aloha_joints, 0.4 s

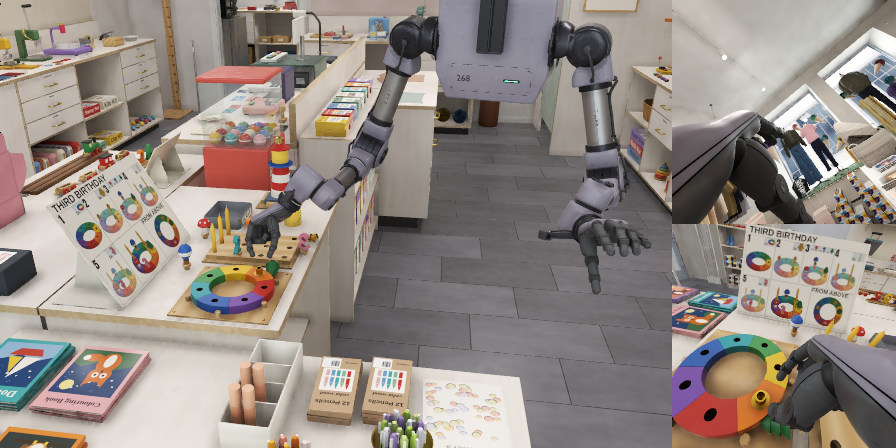R joints -5 20 93 -15 -66 104, 454 -476 70, 42 10 -90, 9 -99 -7, 17, tips 15 24 124, 22 69 126, 5 43 74, -11 40 66, -27 38 59. L joints 0 15 110 123 26 -112, 602 333 269, 84 29 -45, -42 -16 -89, 96, tips 15 12 123, 26 -105 124, 5 -106 125, -16 -106 122, -40 -102 103. Torso joints 582. Base. Camera 1654 290 779, -83 -38 -41, -42 91 -1
[0.000, 0.265, 1.919, 2.143, 0.452, -1.961, 1.00, 0.015, 0.012, 0.123, 0.026, -0.105, 0.124, 0.005, -0.106, 0.125, -0.016, -0.106, 0.122, -0.040, -0.102, 0.103, -0.094, 0.341, 1.626, -0.269, -1.146, 1.808, 0.18, 0.015, 0.024, 0.124, 0.022, 0.069, 0.126, 0.005, 0.043, 0.074, -0.011, 0.040, 0.066, -0.027, 0.038, 0.059, 0.582, 0.000, 0.000, 0.000]

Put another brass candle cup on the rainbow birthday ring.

[-0.001, 0.265, 1.919, 2.141, 0.453, -1.961, 1.00, 0.015, 0.012, 0.123, 0.026, -0.105, 0.124, 0.005, -0.106, 0.125, -0.016, -0.106, 0.122, -0.040, -0.102, 0.103, -0.202, 0.401, 1.719, -0.305, -1.213, 1.605, 0.18, 0.015, 0.023, 0.125, 0.022, 0.070, 0.126, 0.005, 0.044, 0.074, -0.011, 0.040, 0.066, -0.027, 0.038, 0.059, 0.582, 0.000, 0.000, 0.000]
